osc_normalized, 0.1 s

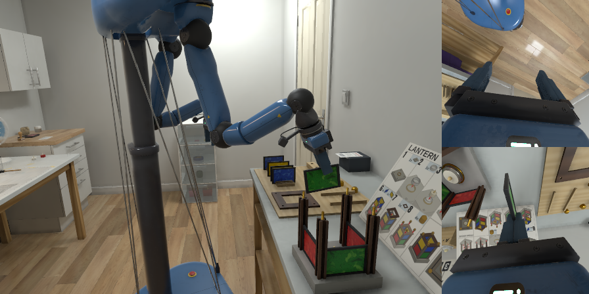R 346 -599 218, 36 -11 -93, 29 96 0, 5. L 271 244 148, 0 0 -100, 0 100 0, 94. Base. Camera -248 -1283 512, 34 91 -24, 93 -36 -5

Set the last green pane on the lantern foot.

[-0.068, -0.125, 0.054, 0.000, 0.000, 0.000, 1.00, 0.000, 0.000, 0.000, 0.000, 0.000, 0.000, -1.00, 0.000, 0.000, 0.000]
